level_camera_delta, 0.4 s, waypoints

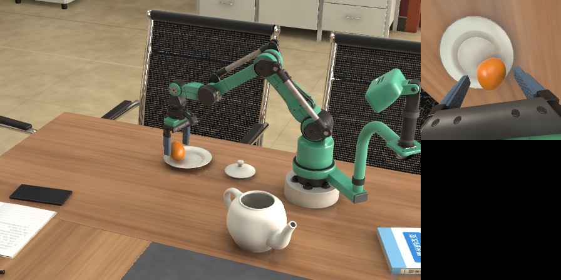R -89 898 1799, -3 100 1, -57 -1 -82, 76. Camera 951, 0 44 90, 100 -1 0

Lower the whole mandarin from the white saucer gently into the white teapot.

R499500500503571491500
